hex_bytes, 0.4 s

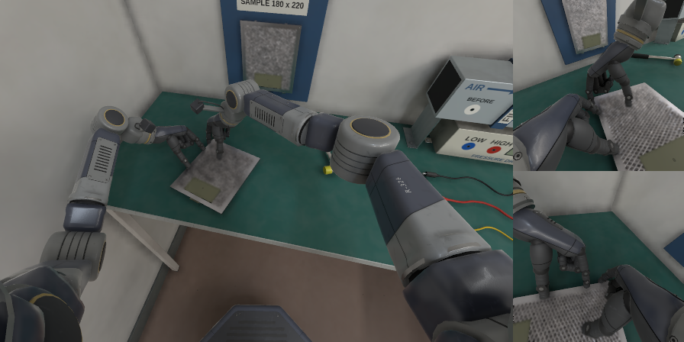R -135 539 505, -19 93 -31, -44 20 87, 54, tips 15 -1 124, 18 94 126, 6 43 74, -10 40 66, -21 39 60. L -199 542 476, 45 87 -21, -47 3 -88, 44, tips 26 -7 127, 20 -87 129, 6 -44 63, -10 -42 56, -22 -41 51. Base. Head 1 53. Camera 562, 0 80 61, 100 0 0

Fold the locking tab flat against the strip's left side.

8057F77FA80F7F87FF7048008008007F380C7FC800800800800800800800800800800800800800800800B21800800800800800800800800800800800800800800800800800800800800
